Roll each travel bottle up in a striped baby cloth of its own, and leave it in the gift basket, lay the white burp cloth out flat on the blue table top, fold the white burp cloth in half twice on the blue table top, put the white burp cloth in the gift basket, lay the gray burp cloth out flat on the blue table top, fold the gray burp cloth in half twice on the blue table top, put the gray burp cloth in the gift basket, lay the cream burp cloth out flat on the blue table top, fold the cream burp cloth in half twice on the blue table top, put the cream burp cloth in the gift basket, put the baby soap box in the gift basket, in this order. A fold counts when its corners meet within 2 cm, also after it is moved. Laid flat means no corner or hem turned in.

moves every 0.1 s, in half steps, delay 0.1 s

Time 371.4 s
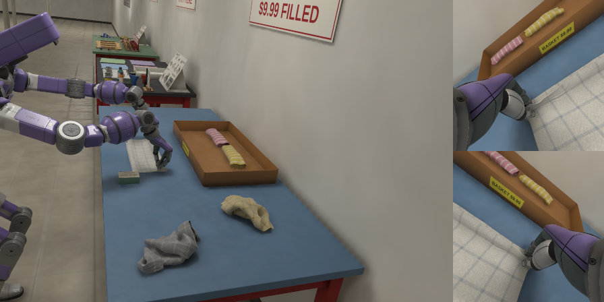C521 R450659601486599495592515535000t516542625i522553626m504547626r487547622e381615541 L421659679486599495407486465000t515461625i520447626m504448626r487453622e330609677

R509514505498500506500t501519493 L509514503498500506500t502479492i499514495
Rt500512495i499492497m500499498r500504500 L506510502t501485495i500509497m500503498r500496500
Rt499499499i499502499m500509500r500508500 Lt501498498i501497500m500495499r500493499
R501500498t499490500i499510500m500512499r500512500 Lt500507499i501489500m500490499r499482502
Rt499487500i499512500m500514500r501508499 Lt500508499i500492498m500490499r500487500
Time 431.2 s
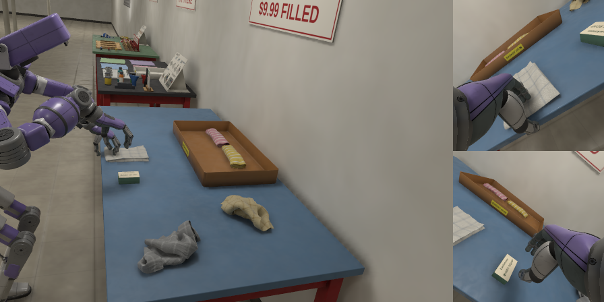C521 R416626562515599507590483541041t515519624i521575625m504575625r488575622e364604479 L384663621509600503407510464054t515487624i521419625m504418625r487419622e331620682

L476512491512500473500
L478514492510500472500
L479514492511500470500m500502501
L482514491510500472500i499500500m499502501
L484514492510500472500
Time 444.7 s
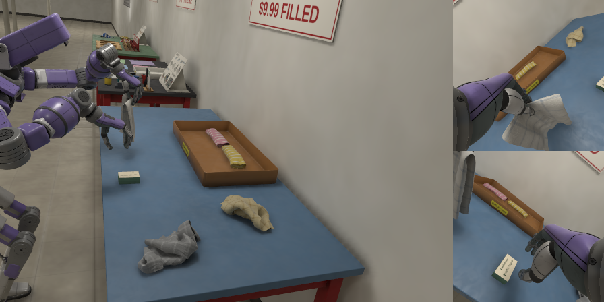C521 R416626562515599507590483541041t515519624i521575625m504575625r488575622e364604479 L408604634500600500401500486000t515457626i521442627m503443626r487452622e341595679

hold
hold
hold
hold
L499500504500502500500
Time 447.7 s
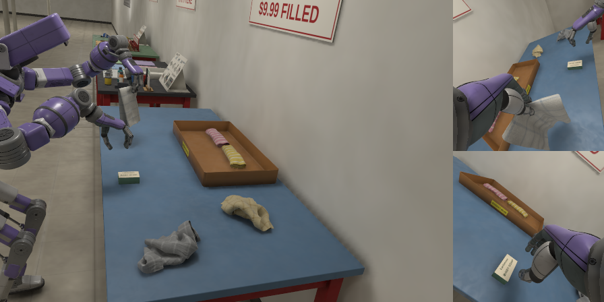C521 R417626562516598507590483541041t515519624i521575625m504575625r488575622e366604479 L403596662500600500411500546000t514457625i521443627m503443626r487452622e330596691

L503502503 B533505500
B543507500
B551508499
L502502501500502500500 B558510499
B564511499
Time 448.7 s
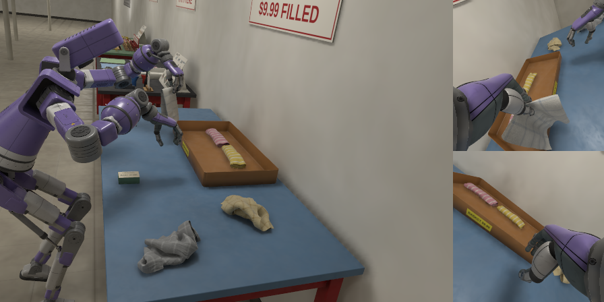C521 R465626590515599507590483541041t515519624i521575625m504575625r488575622e416604508 L452596689500600500412500547000t514457625i521443627m503443626r487452622e381596720

B550509500
B542507500
B531505500
B519503500
hold
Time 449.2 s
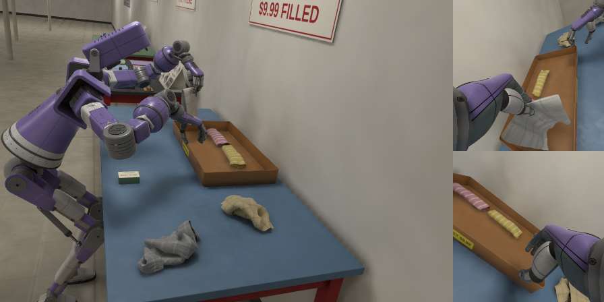C521 R485627601515599507590483541041t515519624i521575625m504575625r488575622e433604518 L472597701500600500412500547000t514457625i521443627m503443626r487452622e398596730

hold
hold
hold
hold
hold
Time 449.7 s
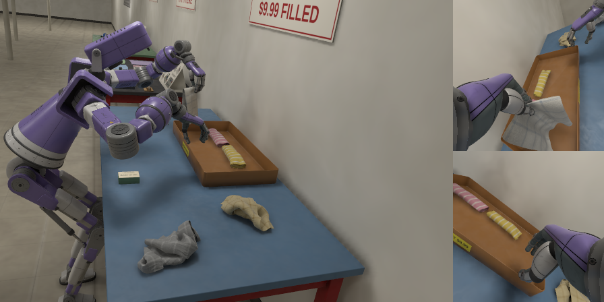C521 R485626601515599507590483540041t515519624i521575625m504575625r488575622e433604518 L472596700500600500412500547000t514457625i521443627m503443626r487452622e398596730

hold
hold
hold
hold
hold
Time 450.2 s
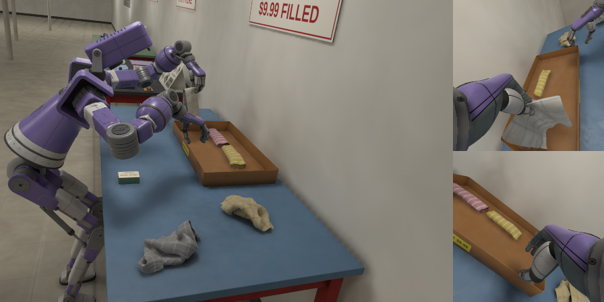C521 R485626601515599507590483540041t515519624i521575625m504575625r488575622e433604518 L472596701500600500412500547000t514457625i521443627m503443626r487452622e398596730

hold
hold
hold
hold
hold
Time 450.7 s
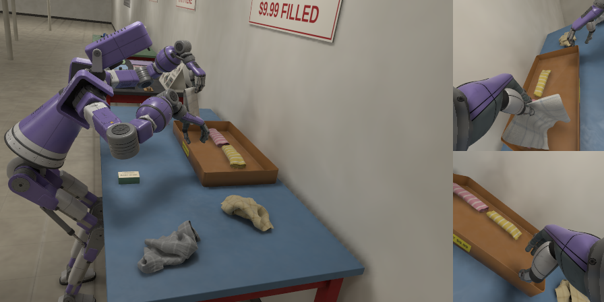C521 R485626601515599507590483540041t515519624i521575625m504575625r488575622e433604518 L472596701500600500412500547000t514457625i521443627m503443626r487452622e398596730

hold
hold
hold
hold
hold
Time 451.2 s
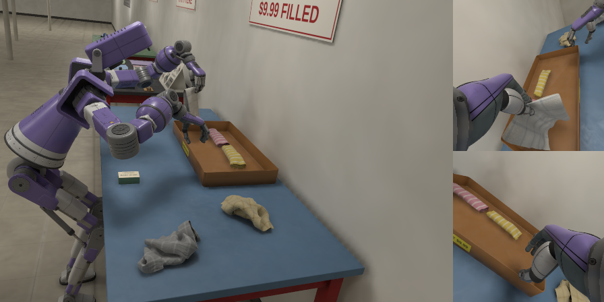C521 R485626601515599507590483540041t515519624i521575625m504575625r488575622e433604518 L472596700500600500412500547000t514457625i521443627m503443626r487452622e398596730

hold
hold
hold
hold
hold
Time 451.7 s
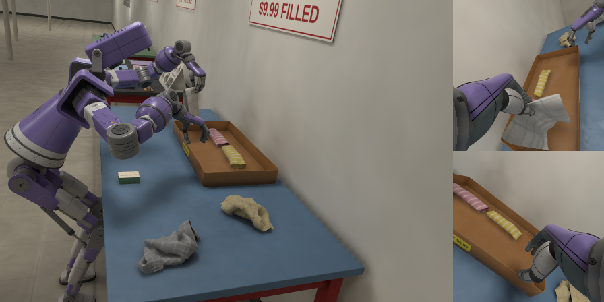C521 R485626601515599507590483540041t515519624i521575625m504575625r488575622e433604518 L472596700500600500412500547000t514457625i521443627m503443626r487452622e398596730

hold
hold
hold
hold
hold
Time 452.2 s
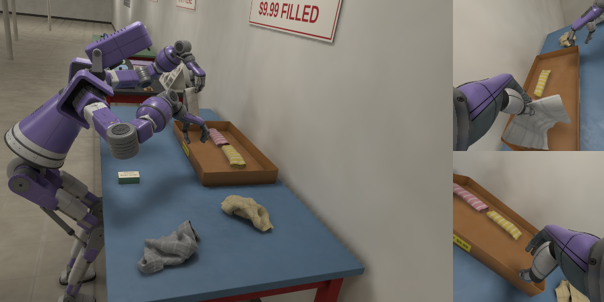C521 R485626601515599507590483540041t515519624i521575625m504575625r488575622e433604518 L472596700500600500412500547000t514457625i521443627m503443626r487452622e398596730

hold
hold
hold
L501500503500502500500
L500500506500506500500
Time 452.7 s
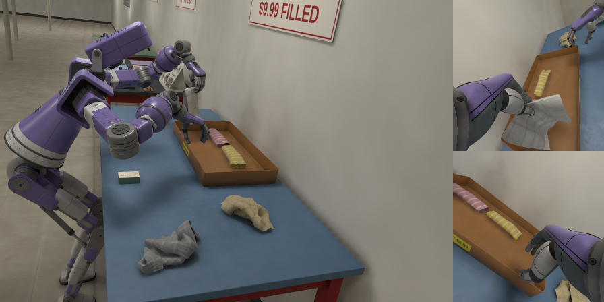C521 R485626601515599507590483540041t515519624i521575625m504575625r488575622e433604518 L472596701500600500412500547000t514457625i521443627m503443626r487452622e398596730

L500500511500510500500
L501502513500512500500
L501504515500516500500
L500506517500518500500
L501508520500518500500
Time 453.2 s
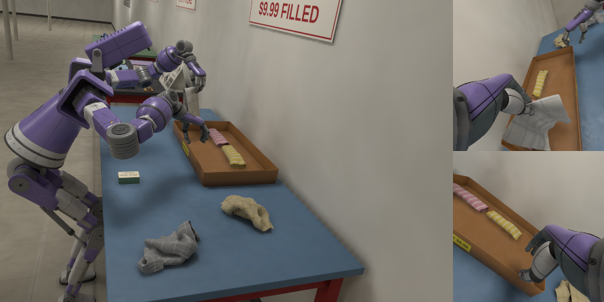C521 R485626601515599507590483540041t515519624i521575625m504575625r488575622e433604518 L472597704500600500417500556000t514457625i521443627m503443626r487452622e398596730

L502510518500518500500
L500510517500518500500
L499512519500518500500
L499512519500518500500
L500514517500518500500
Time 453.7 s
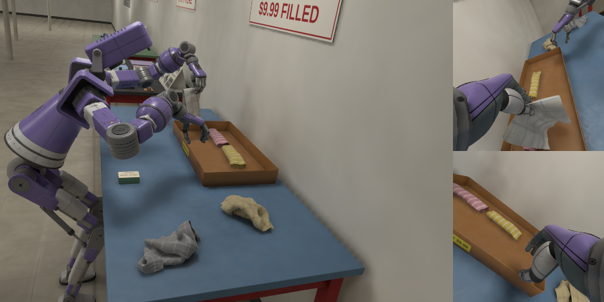C521 R485626601515599507590483540041t515519624i521575625m504575625r488575622e433604518 L472600709500600499429500570000t514457625i521443627m503443626r487452622e399596729

L500514517502518501500
L500516517502518501500
L500514517500518500500
L501516515500518500500
L499518515500518500500
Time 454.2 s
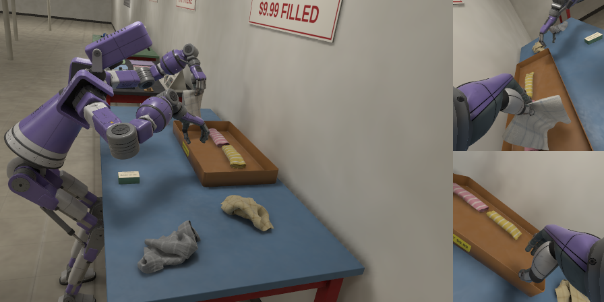C521 R485626601515599507590483540041t515519624i521575625m504575625r488575622e433604518 L472604713500600500440500580000t514457625i521443627m503443626r487452622e401596728

L498520516500518500500
L498522516500518500500
L499526515502518501500
L500526513502516501500
L500526513500516500500
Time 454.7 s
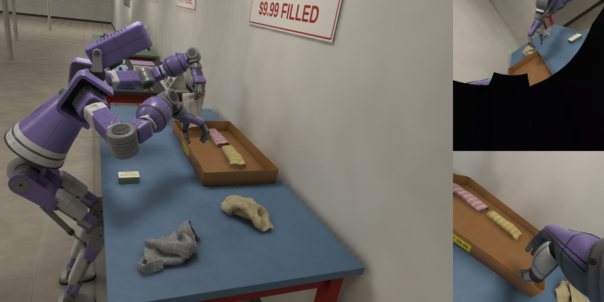C521 R485626601515599507590483540041t515519624i521575625m504575625r488575622e433604518 L472610717500600500454500589000t514457625i521443627m503443626r487452622e402596727

L500524511500514500500
L499520508500512500500
L498514506500508500500
L498510506500506500500
L499506504
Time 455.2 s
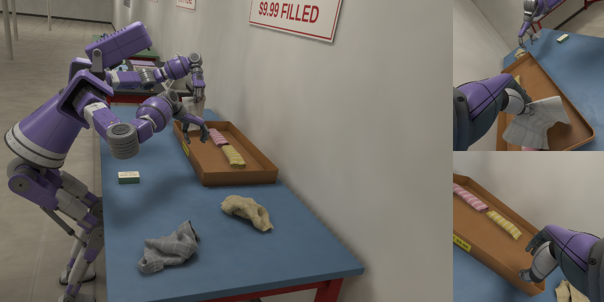C521 R485626601515599507590483541041t515519624i521575625m504575625r488575622e433604518 L471615720500600500465500594000t514457625i521443627m503443626r487452622e403597726

hold
hold
hold
hold
hold
hold
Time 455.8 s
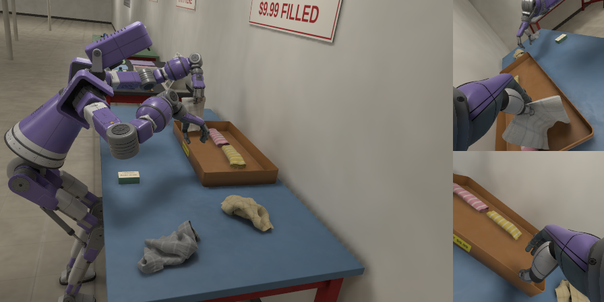C521 R485626601515599507590483541041t515519624i521575625m504575625r488575622e433604518 L471615720500600500465500594000t514457625i521443627m503443626r487452622e403597726

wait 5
L501502503
L500506506
L497510508
L497516509
L497520508
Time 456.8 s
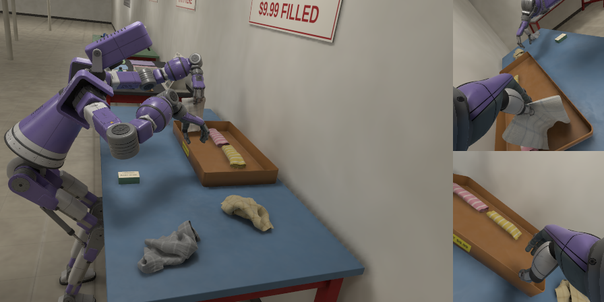C521 R485626601515599507590483541041t515519624i521575625m504575625r488575622e433604518 L471617721500600500465500594000t514457625i521443627m503443626r487452622e403598726

L498524506
L501524498
L504522489502500501500
L507518481
L508518479502500501500
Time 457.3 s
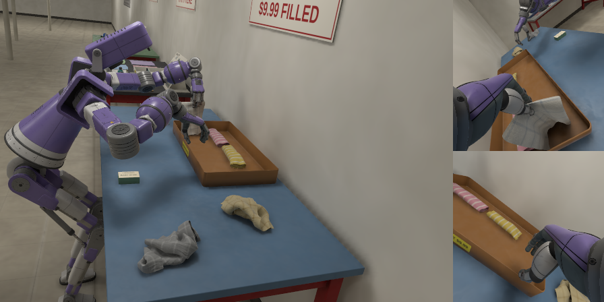C521 R485626601515599507590483540041t515519624i521575625m504575625r488575622e433604518 L472623720500600501465499594000t514457625i521443627m503443626r487452622e402602727

L507516481504500501500
L507518481
L508518479
L508516479502500501500
L508514479504500501500
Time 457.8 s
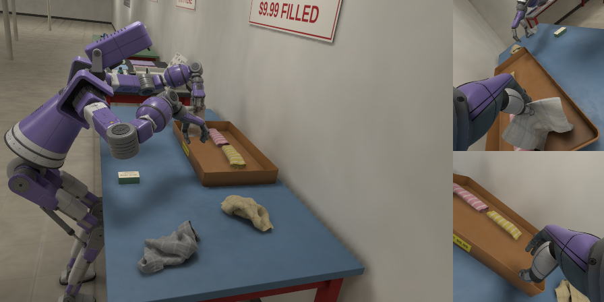C521 R485626601515599507590483540041t515519624i521575625m504575625r488575622e433604518 L473627715499600503465497594000t514457625i521443627m503443626r487452622e403605725

L508516477
L508518477502500501500e501506498
L507518481502500501500
L506516483504500501500
L507518481
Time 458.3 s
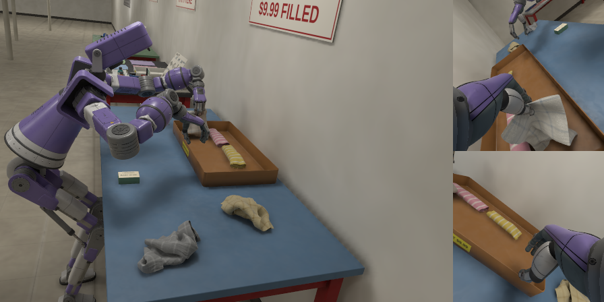C521 R485626601515599507590483540041t515519624i521575625m504575625r488575622e434604518 L475632710498600505465494593000t514457625i521443627m503443626r487452622e404607724

L507518481502500501500
L506520483504500501500
L506520483
L507520481502500501500
L507520481502500501500
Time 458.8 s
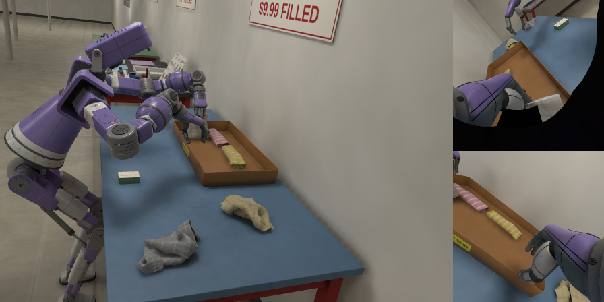C521 R485626601515599507590483541041t515519624i521575625m504575625r488575622e434604518 L477637705497600508465491593000t514457625i521443627m503443626r487452622e405610722

L506518483504500501500
L506518483
L506520483504500501500
L506520483
L506520483503500499500
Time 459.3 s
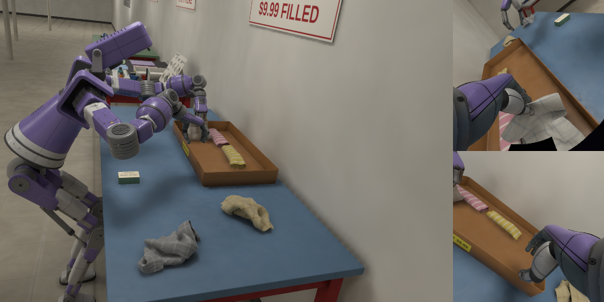C521 R485626601515599507590483541041t515519624i521575625m504575625r488575622e434604518 L479642701495599511465488593000t514457625i521443627m503443626r487452622e406612720

L506520483503500499500
L506520483504500501500
L507520481
L507520481504500501500
L506520483
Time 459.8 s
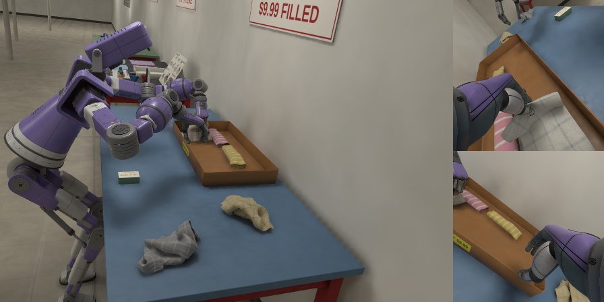C521 R485626601515599507590483540041t515519624i521575625m504575625r488575622e434604518 L481648696495599514465485593000t514457625i521443627m503443626r487452622e408614718

L504518482504500501500
L505518481
L507518481504502501500
L508516484
L506514485502500501500
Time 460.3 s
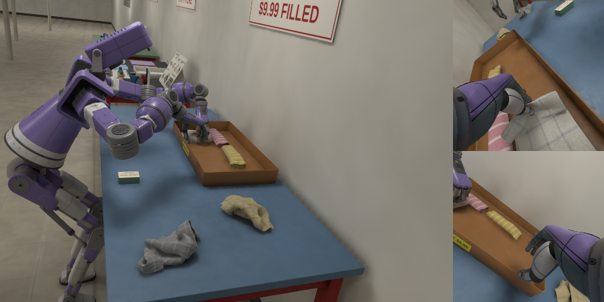C521 R485626601515599507590483540041t515519624i521575625m504575625r488575622e434604518 L482652692494598517466482592000t514457625i521443627m503443626r487452622e410616714

L504510489
L503508492502500501500
hold
hold
hold
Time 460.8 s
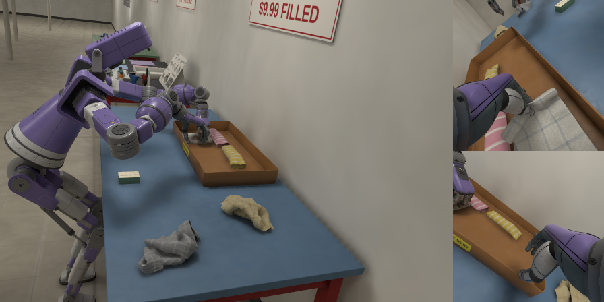C521 R485626601515599507590483541041t515519624i521575625m504575625r488575622e434604518 L483654690493598518466481592000t514457625i521443627m503443626r487452622e410616713

hold
hold
L498500499
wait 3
L501502498504500501500
L501502496506500502500
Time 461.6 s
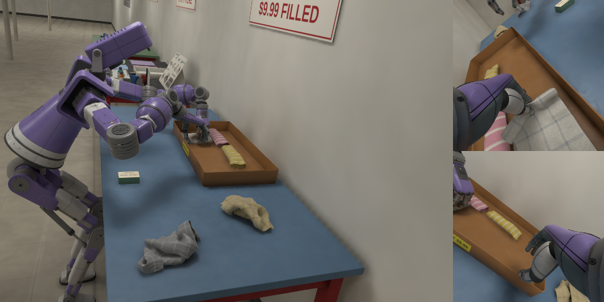C521 R485626601515599507590483541041t515519624i521575625m504575625r488575622e434604518 L483654690493598519466480592000t514457625i521443627m503443626r487452622e410616713

L503502492509500503500
L502504490511500504500
L503506486515500506500
L504506484517500506500
L504506482519500507500
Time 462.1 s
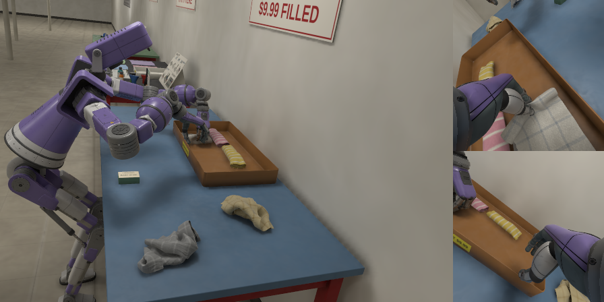C521 R485626601515599507590483540041t515519624i521575625m504575625r488575622e434604518 L483656687488594531467467588000t514457625i521443627m503443626r487452622e413615710

L504506482519500507500
L504504482518500504500
L504506484517500506500
L504506484519500507500
L504504482519500507500
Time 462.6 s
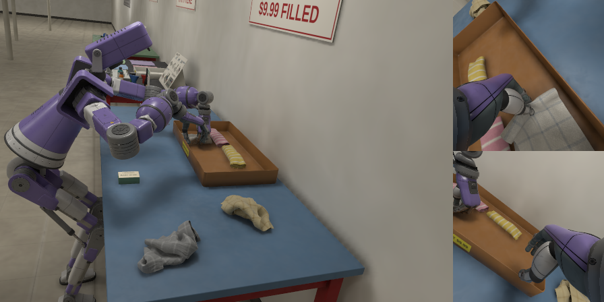C521 R485626601515599507590483540041t515519624i521575625m504575625r488575622e434604518 L484657683483588545470452582000t514457625i521443627m503443626r487452622e418612703

L504504482519500507500
L504504484517500506500
L504504484515500506500
L503504486515500506500
L503502491511500504500
